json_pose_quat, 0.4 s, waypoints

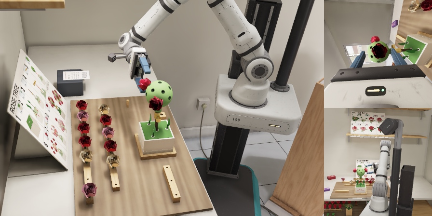R 326 -405 263, 87 46 -17, -11 -16 -98, 76. Base. Camera 1344 -227 870, -82 -9 -57, -16 98 8
{"arm": {"position": [0.326, -0.405, 0.263], "rotation": [0.536, -0.672, 0.368, -0.354], "gripper": 0.076}, "base": [0.000, 0.000, 0.000]}

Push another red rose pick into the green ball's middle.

{"arm": {"position": [0.300, -0.429, 0.260], "rotation": [0.502, -0.725, 0.289, -0.373]}}
